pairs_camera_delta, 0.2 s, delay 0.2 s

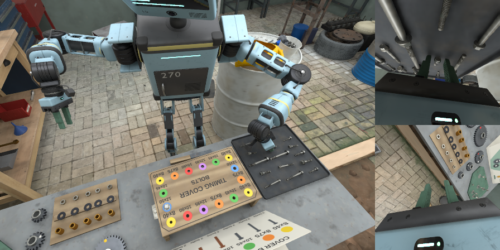R -501 -5 764, 7 90 42, -8 43 -90, 33. L 422 110 959, 54 44 72, -22 -75 62, 32. Base. Camera 838, -2 -64 -77

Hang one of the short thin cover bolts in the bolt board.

R: position x=+0 y=+0 z=+0 | L: position x=+1 y=+1 z=+0 rotation rx=-0.1 ry=+0.0 rz=+0.0 grip=-32 | base forward=+0 left=+0 turn_left=+0.0
